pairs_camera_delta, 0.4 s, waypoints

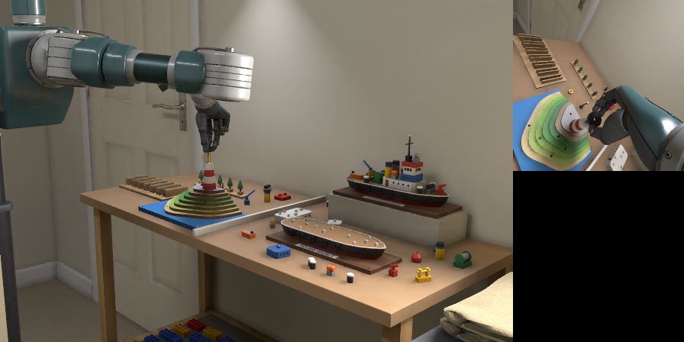R -129 -69 1680, 1 98 21, 29 -21 93, 25, tips 15 26 124, 24 66 125, 6 65 125, -10 42 56, -22 42 51. Base. Camera 1279, 0 -98 -21

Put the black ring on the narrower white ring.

position x=+0 y=+29 z=+6 rotation rx=+0.2 ry=+0.3 rz=-0.1 grip=-15 thumb thumb_x=+1 thumb_y=+14 thumb_z=-3 index index_x=-1 index_y=-7 index_z=-2 middle middle_x=+1 middle_y=-7 middle_z=-2 ring ring_x=+0 ring_y=-1 ring_z=+0 little little_x=+0 little_y=+0 little_z=+0 | base forward=+0 left=+0 turn_left=+0.0
